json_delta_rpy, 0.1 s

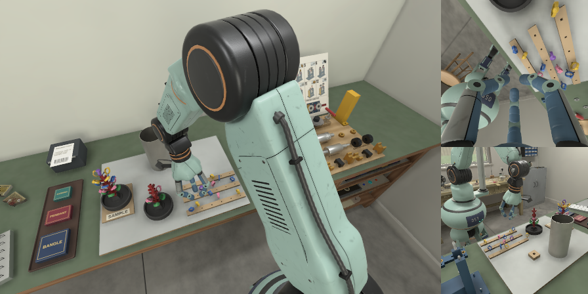R 380 20 133, -29 -4 -95, 20 -98 -2, 21, tips 0 -18 147, 16 9 147, -16 9 147. Base. Camera 37 164 736, 56 -40 -73, -58 -82 0

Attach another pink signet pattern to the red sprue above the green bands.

{"arm": {"position": {"x": 2.2, "y": -6.8, "z": -2.4}, "rotation": {"roll": -0.7, "pitch": -0.6, "yaw": -6.6}}}
